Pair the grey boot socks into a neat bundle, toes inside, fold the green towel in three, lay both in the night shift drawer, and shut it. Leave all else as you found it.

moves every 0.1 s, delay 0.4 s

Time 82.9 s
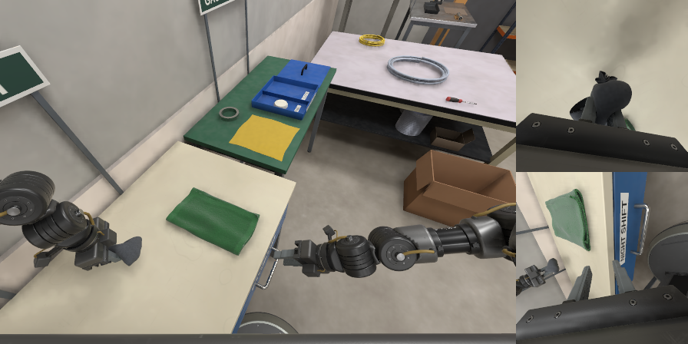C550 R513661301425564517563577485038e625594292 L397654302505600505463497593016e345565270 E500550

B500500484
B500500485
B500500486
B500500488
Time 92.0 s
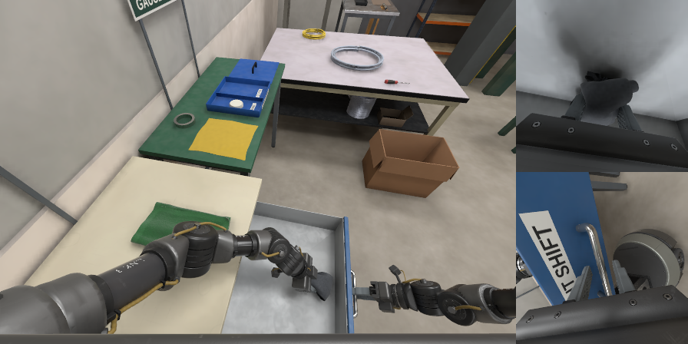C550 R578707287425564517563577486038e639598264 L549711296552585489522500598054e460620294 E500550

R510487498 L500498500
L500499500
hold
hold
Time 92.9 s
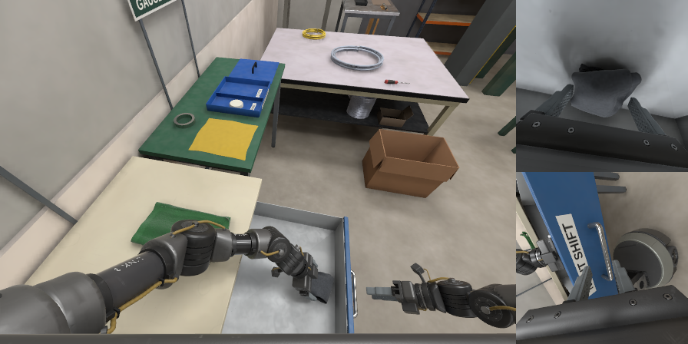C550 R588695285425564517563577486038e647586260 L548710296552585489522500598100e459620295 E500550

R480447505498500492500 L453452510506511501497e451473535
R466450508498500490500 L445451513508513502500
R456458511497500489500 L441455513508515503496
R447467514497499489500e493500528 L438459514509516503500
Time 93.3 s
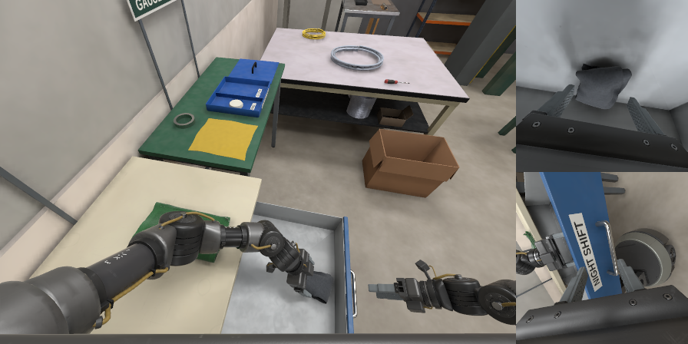C550 R588687285428567516566574485058e649580258 L542701297550586489527496596096e451618300 E500550

R443473515497499489500e485508547 L435463515509517503496
R441480516498500489500e476513563 L432467515509518503500
R438484516498500489500 L430470516509519504496
R438488516498500490500 L429474515509520504500
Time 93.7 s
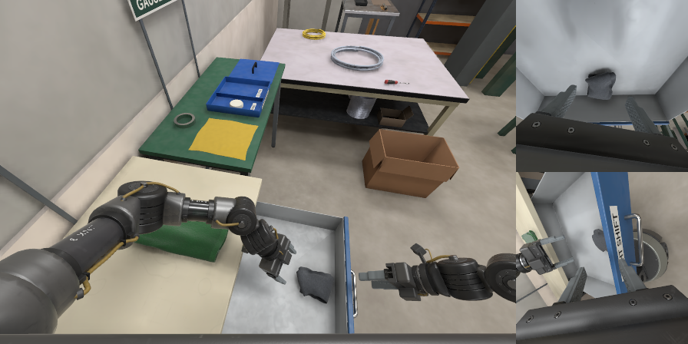C550 R573667289438578514576563483058e654568255 L520682303546588490544487589089e431606313 E500550

R437490516498500490500 L428477516509520504496
R436493516497500490500e409494593 L426480516508521504500e445462490
R436495516497500490500e397484582 L427482516508521504495e448463485
R435497516498500490500e392480565 L426484516508521504500e449466480
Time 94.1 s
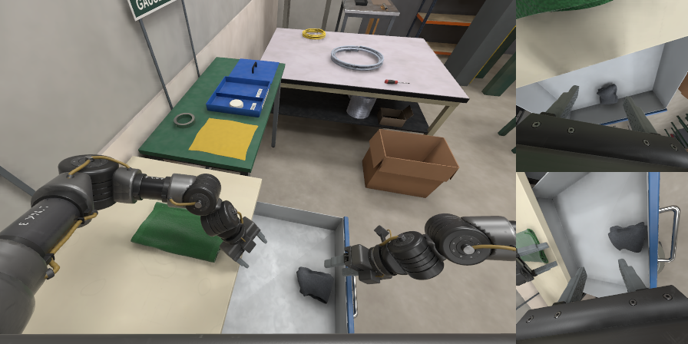C550 R549659295451586511585550482058e644573279 L492669309540591492565478572081e408590319 E500550

R434499515498500491500e394481546 L425487515508521505496
R435500515498500491500 L426489515508522505500
R437501514498500492500 L427492516507522505495
R437502515498500492500 L426495517507523505500
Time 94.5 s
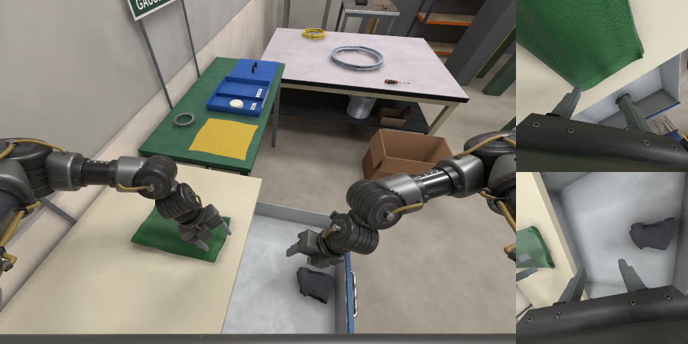C550 R523657302463593508591537481058e609572315 L462661316533594493584474547072e386575314 E500550

R438504514499500493500 L427498517506523505496
R442505513499500494500 L432501515506521505500e479487478
R448505511499500495500 L438504514505519504500e483490480
R457504510500500497500 L449508511504515504500e489496486
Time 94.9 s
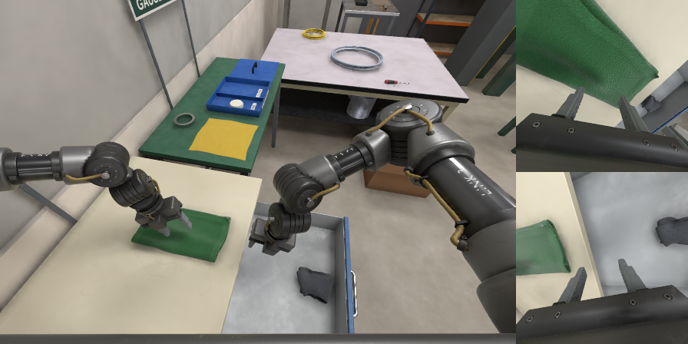C550 R497657309475597505595525480058e569565329 L432657323525597495596477516063e367564303 E500550

R465504508500500498500 L460510509503511503500e494500492
R480503505 L478507505
R493501502
L500500500
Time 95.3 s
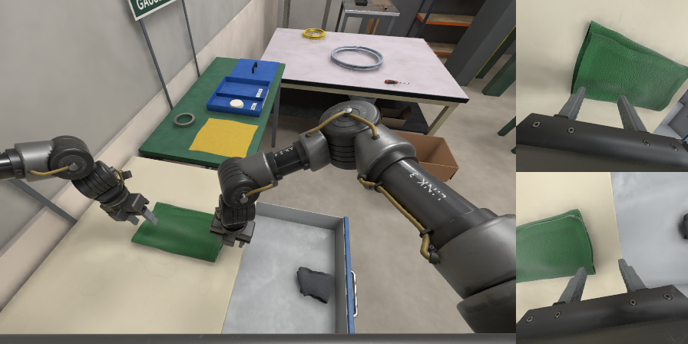C550 R474659314484599503596516479058e541565327 L404658329518598496597482486059e357559293 E500550

hold
hold
hold
R499512508500501500500 L502512508500501500500
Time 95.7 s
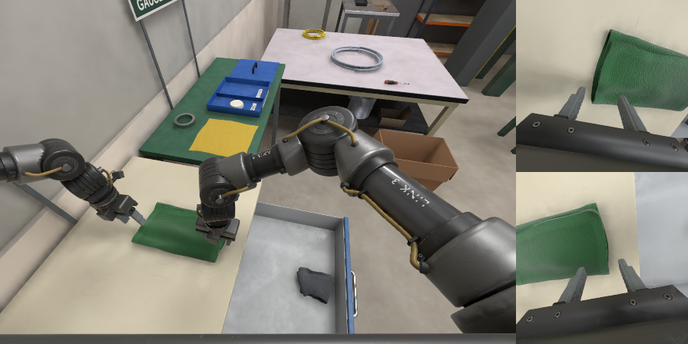C550 R466661316485599503597515479058e531566323 L396661331516599497597484479059e356559290 E500550

R499523514500502500500 L505523516500502500500
R500529516 L506529518500502500500
R501529514 L505528516
R500524508e501523495 L503524509
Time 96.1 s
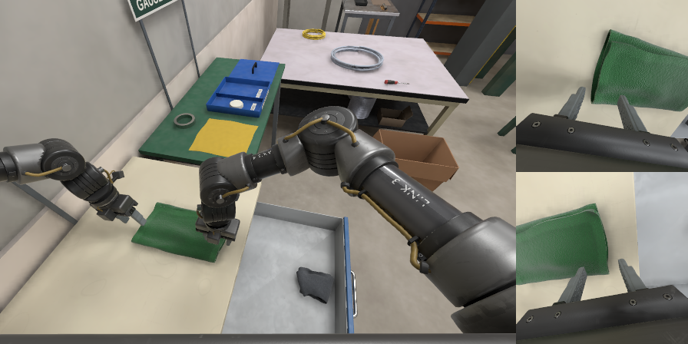C550 R466661316485599503597515479058e531566324 L396661331515599497597484479059e355559290 E500550

R499517502501500501492e502520496 L502518504500500500491
R498509500 L502510500
R496504501500500500484 L503503499500500500484
R496502501 L504502498
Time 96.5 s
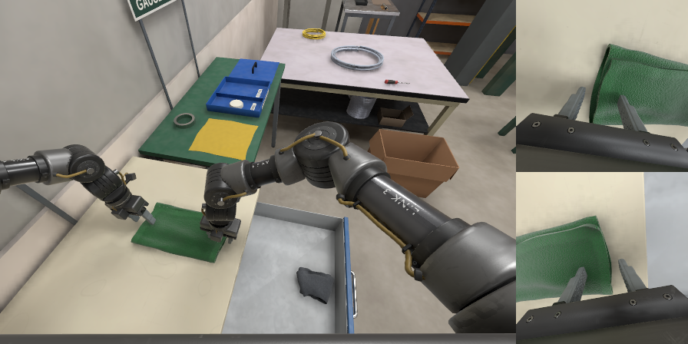C550 R466673322485599503596515477058e529573321 L398672337516599496596484477059e361566297 E500550

R497502501500500499490 L503503499500500501490
R496502502 L504503499
R497503502500500499493 L503503499501500501490
R496503501 L504504499
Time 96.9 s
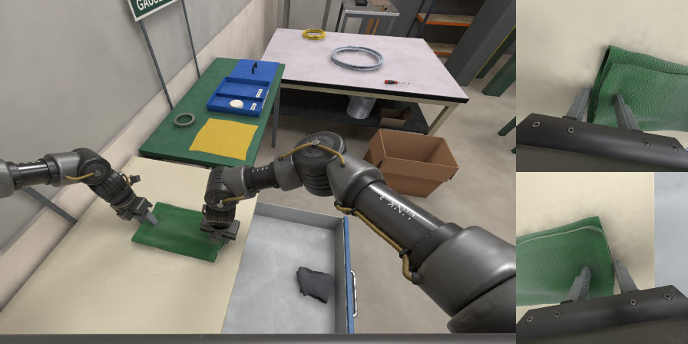C550 R464675323484599503596516478042e529578321 L399675338516599496596483477044e363568299 E500550

R496504501500500499492 L502505499500500501492
R495504501 L504505498
R496505501499500499490e497507496 L503505499500500501490
R495505502499500500490 L504506499
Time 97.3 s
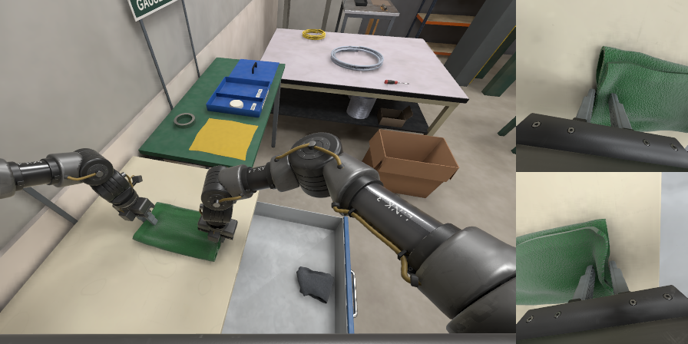C550 R462675323484599504596516478027e527578320 L401675338516599497596484477026e364569300 E500550

R497506502499500499493 L503506499500500500493
R497506501500500499493 L503506499499500500493
R499506501500501499495 L501508499499500500495
R500507501500501499495 L501508499499500500495
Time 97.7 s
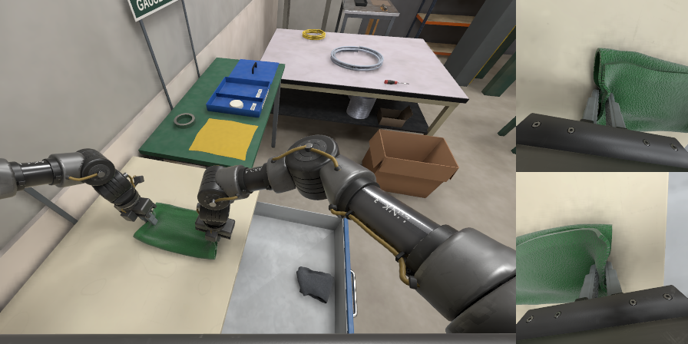C550 R460675324484599504596516478013e526578319 L403675338515599497596484477014e364569300 E500550

L501507499500500500495
hold
hold
R501507502499500499500
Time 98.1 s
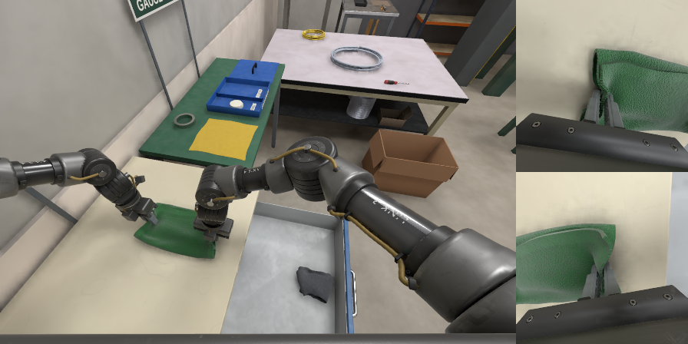C550 R459675324484599504596516477008e525579319 L403675338515599497596484477010e364569301 E500550

hold
hold
R503491500501500503500 L499492500
R507475497501502506500 L501476501499502500500e496482500
R517462488500508503500 L515464503499508500500
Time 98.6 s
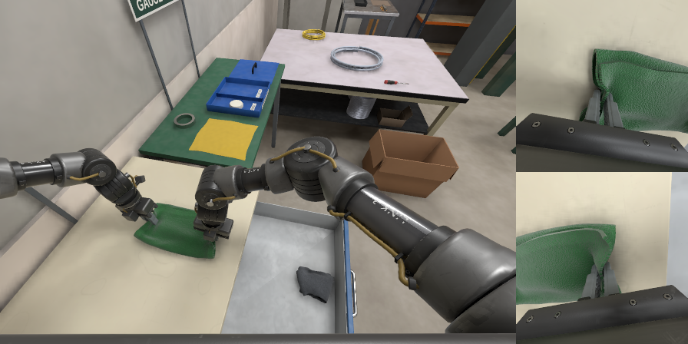C550 R459675324484599504596516477008e524579319 L404674338515599497596485477009e364569301 E500550

R526458476499515498500 L532458504500514500500
R533467466498522496500 L547466504500520501500
R534479462498526496500e505488504 L555478506500524501500
R529491467498525497500e499485503 L560489508500527501500
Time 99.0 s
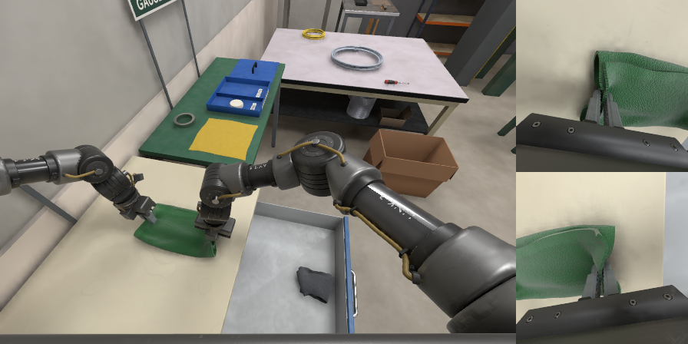C550 R461670323480598505595520476007e531577321 L404670337516599497596484476008e364566299 E500550

R522497473499522498500e493482502 L562495509500527500500
R522500470498525500500e492487500 L562498507500527500500
R526500463497531501500e489486499 L563499505500527500500
R528502462496535502500e491496498 L562500501500527500500
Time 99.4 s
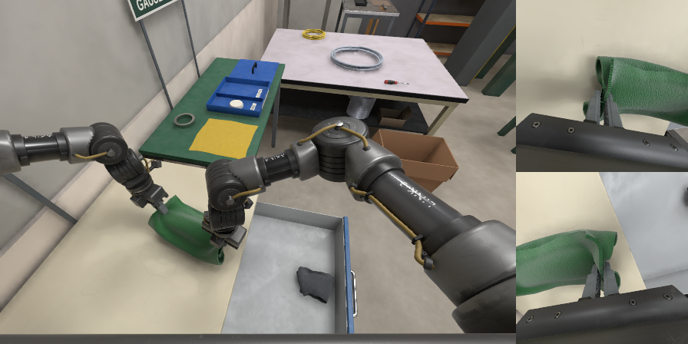C550 R472657311485598509585518451007e537571325 L421657340514599493587484453008e372559309 E500550

R526504466495534502500e495507497 L563502500500526500500
R517504477496524502500e499508499 L562504499500526500500
R509503488497514501500 L561505498500525500500
R507504489496514501500e500503499 L561506496501525499500
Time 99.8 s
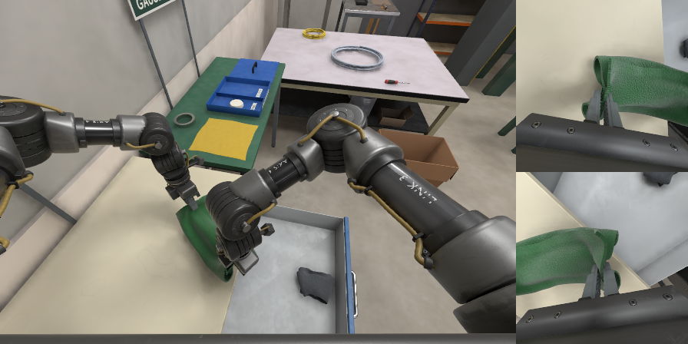C550 R482656298488599511563516424007e534564325 L446656342510599488563484424008e394558322 E500550

R511507484495520502500e501506499 L560508495501524499500
R516513480496524503500e501513498 L559512493502523498500
R519518480496526503500 L559517491504521497500
R520525483496524501500 L556524490505518495500
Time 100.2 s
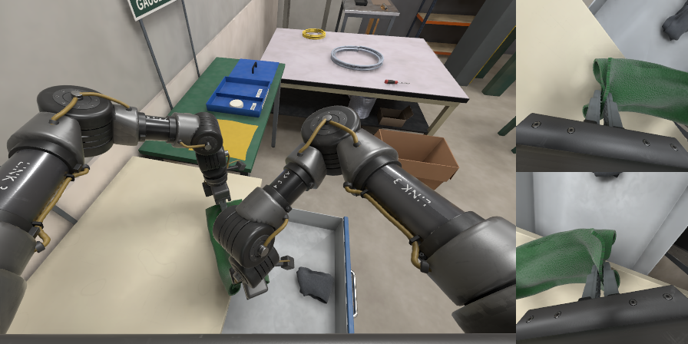C550 R490657288489599511532514406007e532566324 L472657342505599485531484406008e420559329 E500550

R520532487498520499500 L553532489506516492500
R516542490500515496500 L543542491508513490500
R511549493503510493500 L531549493509509489500
R505556496504506492500 L516555497509505489500e496546488
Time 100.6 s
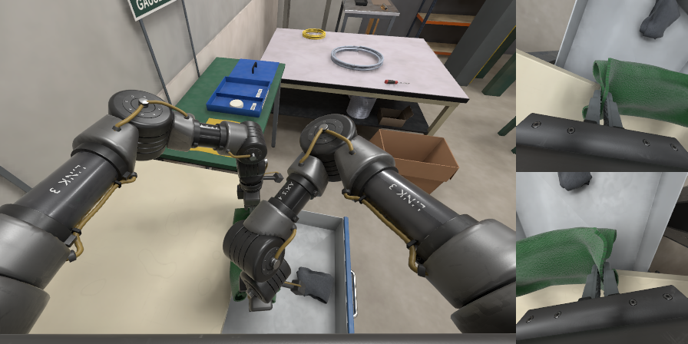C550 R496662281488599508502509400007e533572323 L496662339502599486499486401008e445562329 E500550

R501559498504503492500e499551473 L505559500507501490500e489552485
R499557498503501495500e513553473 L499557502505500494500e493553481
R500550499e524550474 L499551503503500497500e504544478
R501540499e526540478 L500540502e509534479
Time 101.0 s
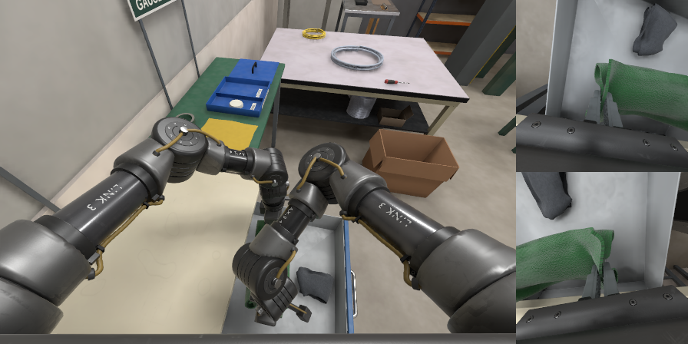C550 R502679277495599511480509403007e533587319 L515678334512599494480496402008e457574324 E500550

R501531499500500500523e522530482 L500530501502500500522e510526481
R499517499e512516489 L500516501
R498506499
L499500501500499499500
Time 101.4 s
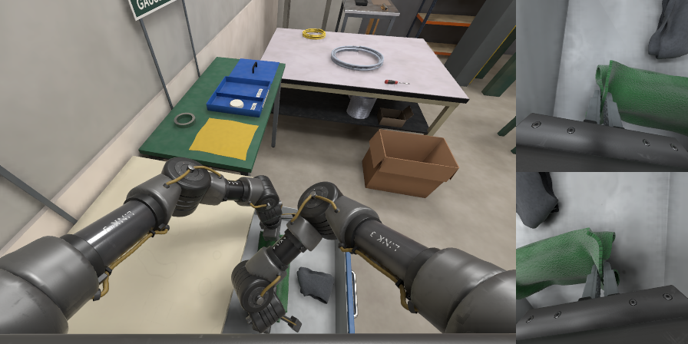C550 R503701276503599515478516404007e538607308 L517701334521598499478504403008e457595316 E500550

hold
L500500500
hold
hold
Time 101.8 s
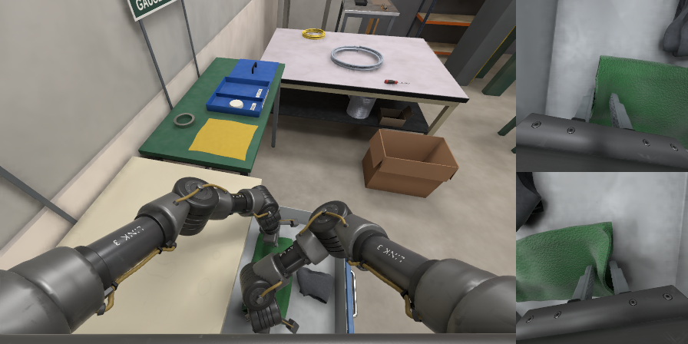C550 R503710276504599515478516404030e543615303 L516710334521598501478505403030e460602311 E500550

hold
hold
R497497486500500500526 L503498514500500500526
R495493475500499500524 L506494526500500500527
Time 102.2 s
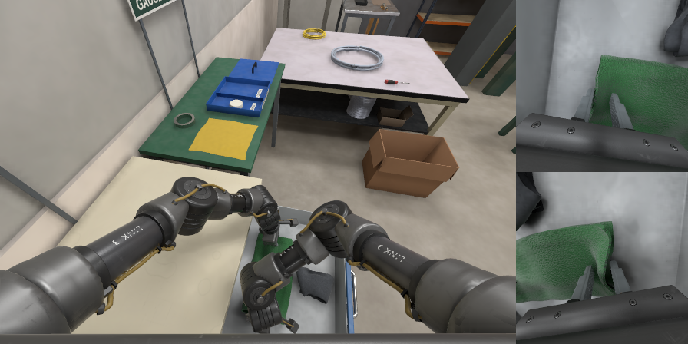C550 R503710276503599515478516404030e543615303 L516709335522598500479505402030e459602311 E500550

R498481481500496501500 L505485523
R505468497500493503521e499485514 L502477511500498501526
R513456509501489505500e502465531 L499469506500497502500
R520450513501485506490e506454538 L498464506499496502500
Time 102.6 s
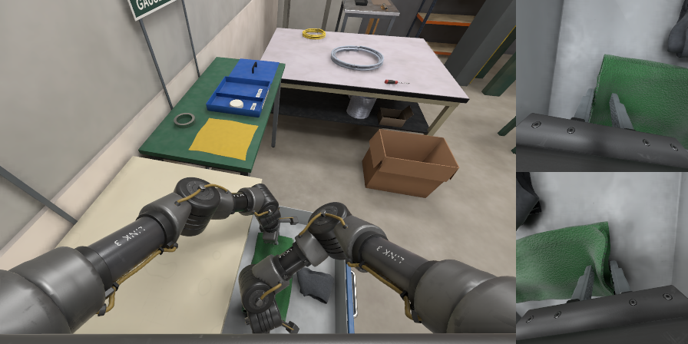C550 R502709273503599515478515404030e542615302 L517709338522598500479505402030e461601310 E500550

R530449515501480507500e523453537 L496459506499495502500
R537453514502478508485e547463532 L495457503499494502506
R537464511503479508500 L495462501499494503500
R532476509503482507500 L495471500498495503500
